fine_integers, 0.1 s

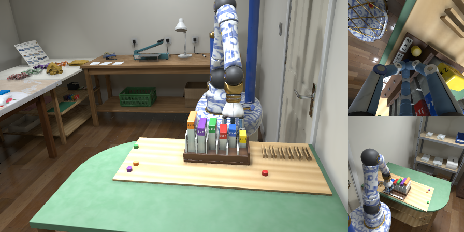R 372 60 46, 16 0 -99, 99 0 16, 0, tips 0 -8 145, 6 3 143, -5 2 143. Base. Camera 1473 51 596, -91 -19 -38, -18 98 -5
37213,6039,4601,21446,21349,1711,0,0,-787,14486,613,283,14328,-507,237,14325,0,0,0

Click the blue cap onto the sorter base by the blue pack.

37287,5977,5878,21456,21354,1668,0,0,-586,14286,213,183,14128,-207,137,14125,-2,-6,-1
